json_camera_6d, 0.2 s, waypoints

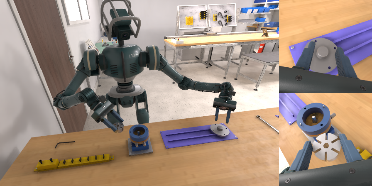R -107 155 689, 72 69 3, -39 45 -80, 55. L 458 149 780, -36 86 -36, -88 -19 43, 42. Base. Camera 604, -4 -87 -48
{"right": {"position": [-0.107, 0.155, 0.689], "rotation": [0.566, -0.566, -0.599, -0.394, 0.453, -0.800], "gripper": 0.055}, "left": {"position": [0.458, 0.149, 0.780], "rotation": [-0.301, -0.473, -0.828, -0.885, -0.186, 0.428], "gripper": 0.042}, "base": [0.000, 0.000, 0.000]}

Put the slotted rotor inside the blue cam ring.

{"right": {"position": [-0.063, 0.137, 0.675], "rotation": [0.510, -0.524, -0.682, -0.533, 0.430, -0.729], "gripper": 0.045}, "left": {"position": [0.458, 0.149, 0.780], "rotation": [-0.301, -0.472, -0.828, -0.884, -0.187, 0.428], "gripper": 0.042}, "base": [0.000, 0.000, 0.000]}
